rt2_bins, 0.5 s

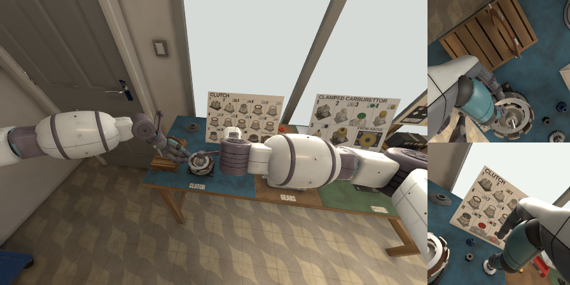R 613 -14 178, 34 -3 -94, 94 -9 34, 22, tips 21 28 154, 23 87 154, 8 55 93. L 617 195 91, 5 -85 -52, -10 -53 84, 13, tips 22 -42 153, 30 -74 155, 5 -75 155. Base. Head 6 46. Camera 185 9 645, 69 8 -72, 11 -99 0

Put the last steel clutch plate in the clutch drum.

0 128 128 128 128 128 128 207 128 128 128 128 128 128 128 128 128 130 127 131 126 88 129 227 128 128 128 128 128 128 128 128 128 128 128 128 128 128
